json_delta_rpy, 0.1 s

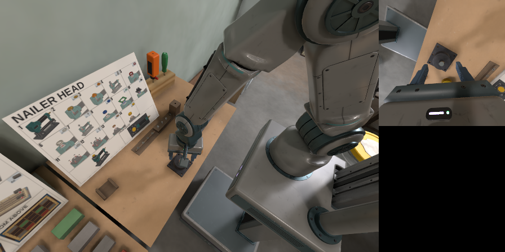R 364 184 71, 0 0 -100, 83 56 -1, 70. Base. Camera 253 453 650, 24 -56 -79, -81 -57 16

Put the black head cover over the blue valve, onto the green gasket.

{}
